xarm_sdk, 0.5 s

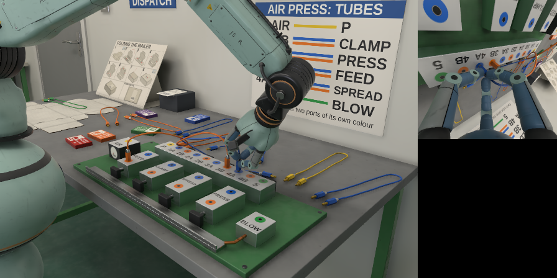R 317 -403 78, 27 54 -80, 51 62 59, 6, tips 0 -15 147, 8 1 142, -8 2 141. Base. Camera -382 -778 406, 78 52 -34, 55 -83 0
arm.set_servo_cartesian([317.1, -403.2, 77.6, 143.6, -6.1, 145.1])
arm.set_gripper_position(33)
arm.move_thumb(0.0, -15.3, 146.8)
arm.move_index(8.3, 1.4, 141.7)
arm.move_middle(-8.4, 1.7, 141.3)
base.move(0.0, 0.0, 0.0)

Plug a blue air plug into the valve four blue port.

arm.set_servo_cartesian([316.9, -403.4, 77.6, 143.7, -6.1, 145.1])
arm.set_gripper_position(156)
arm.move_thumb(0.0, -20.3, 146.8)
arm.move_index(18.0, 10.3, 146.7)
arm.move_middle(-17.7, 10.6, 147.3)
base.move(-0.2, -0.1, 0.0)
